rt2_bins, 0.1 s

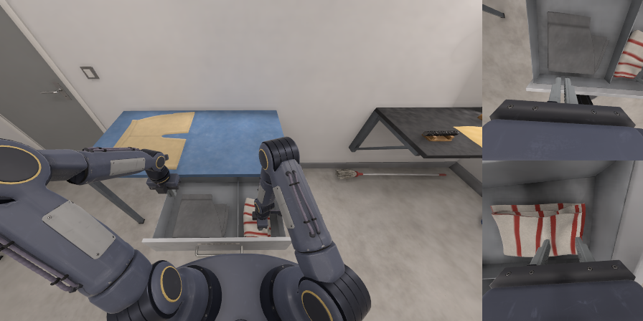R 368 -102 100, 0 0 -100, -100 0 0, 50. L 411 299 336, 0 0 -100, 0 -100 0, 6. Base. Camera 52 1 961, 66 -1 -75, -1 -100 0

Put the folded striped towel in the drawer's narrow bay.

0 129 128 136 128 128 128 139 128 128 128 128 128 128 236 128 128 128
